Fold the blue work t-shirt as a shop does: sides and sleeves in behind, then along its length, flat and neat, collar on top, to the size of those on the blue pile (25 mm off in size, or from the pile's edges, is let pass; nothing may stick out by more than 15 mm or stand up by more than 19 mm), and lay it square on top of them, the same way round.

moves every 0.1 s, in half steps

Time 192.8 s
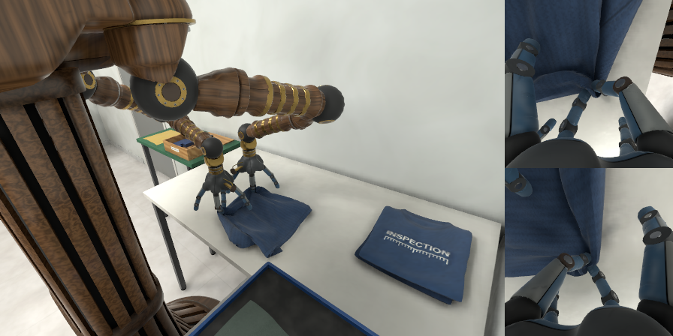C528 R486663505500600500495500600000t500494679i618500676m493513678r382500676e546549431 L453663471500600500491500400002t500520679i617500676m504498676r382500676e384571546

Rt500476500i519500489m507518501r478500487 Lt500511500i520500488m496471503r482500489
Rt500476501i516500489m507522503r482500488 Lt500513501i517500489m498471503r484500489
Rt500482501i514500489m502518504r486500489 Lt500508501i511500492m499482502r487500490
Rt500493500m501507501r493500494 Lt500502501i510500492m500493501
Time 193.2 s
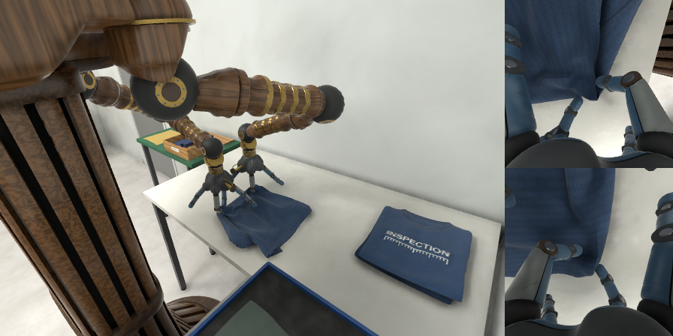C528 R486663505500600500495500600045t500468678i642500661m500532679r358500662e546549431 L453663471500600500491500400045t500532679i641500662m500468679r357500661e384571546

Rt500499500m500501500 Lr494500495
Rr496500497 Lt500499500i504500497
Rt500503499i499500500m500495498r499500499
Rt500505498i495500504m500491497r503500502 Lr498500498
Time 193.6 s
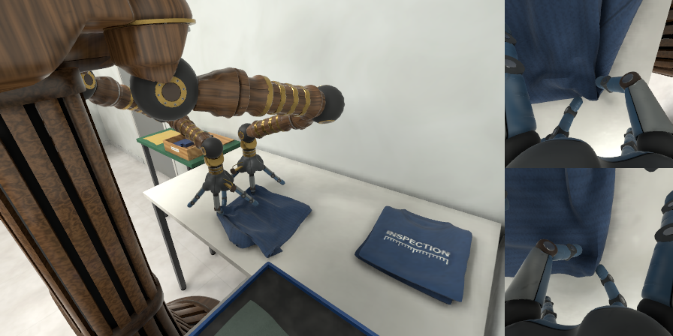C528 R486663505500600500495500600042t500469678i644500659m500531678r356500659e546549431 L453663471500600500491500400044t500531679i647500657m500468679r356500659e384571546

Rt500507497i492500506m500489495r507500506
Rt500504498i492500506m500493497r509500507
Rt500496502i505500496m500506503r497500497
Ri507500495
